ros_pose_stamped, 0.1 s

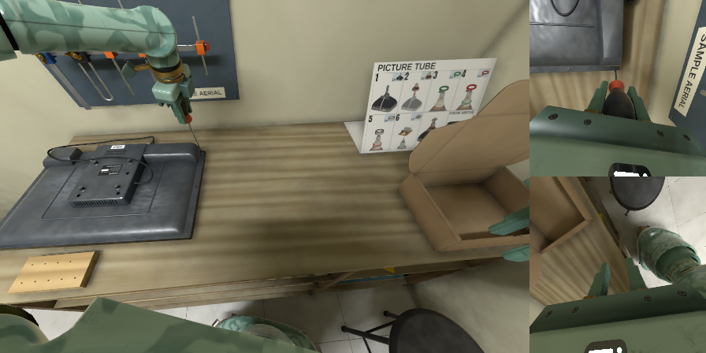R 355 -328 968, -1 1 -100, -100 0 1, 30. L 612 338 922, 14 11 -98, 99 4 15, 35. Base. Head 11 53. Camera 185 15 1259, 59 12 -80, 20 -98 0
right_pose: {position: {x: 0.3553, y: -0.3278, z: 0.9676}, orientation: {x: -0.708, y: 0.707, z: 0.004, w: 0.000}}
right_gripper: {position: 0.0298}
left_pose: {position: {x: 0.6122, y: 0.3376, z: 0.9218}, orientation: {x: 0.688, y: 0.720, z: 0.091, w: 0.013}}
left_gripper: {position: 0.0346}
base: {forward: 0.0000, left: 0.0000, turn_left: 0.000}
head: {pan: 0.200, tilt: 0.921}

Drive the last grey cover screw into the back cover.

right_pose: {position: {x: 0.3548, y: -0.3280, z: 0.9678}, orientation: {x: -0.708, y: 0.707, z: 0.004, w: 0.000}}
left_pose: {position: {x: 0.6115, y: 0.3371, z: 0.9215}, orientation: {x: 0.607, y: 0.790, z: 0.086, w: 0.014}}
left_gripper: {position: 0.0000}
